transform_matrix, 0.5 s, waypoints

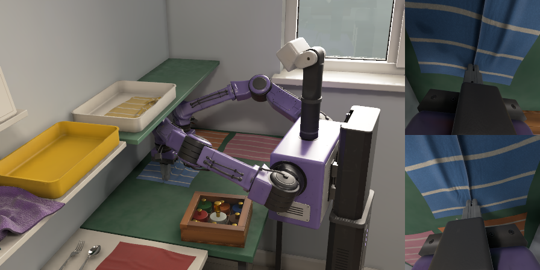R 619 -166 793, 1 0 -100, 100 9 0, 2. L 600 23 793, 1 0 -100, -100 -9 -1, 2. Base. Camera -283 1418 1709, 42 -81 -41, -90 -44 -3
right matrix: -0.094 0.996 0.005 0.619 0.996 0.094 -0.004 -0.166 -0.004 0.005 -1.000 0.793; gripper: 0.002
left matrix: 0.093 -0.996 0.005 0.600 -0.996 -0.093 -0.003 0.023 0.004 -0.005 -1.000 0.793; gripper: 0.002
base: 0.000 0.000 0.000

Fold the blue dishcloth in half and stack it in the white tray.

right matrix: -0.094 0.996 0.005 0.621 0.996 0.094 -0.004 -0.166 -0.004 0.005 -1.000 0.789; gripper: 0.027
left matrix: 0.094 -0.996 0.008 0.602 -0.996 -0.094 0.004 0.023 -0.004 -0.009 -1.000 0.789; gripper: 0.027
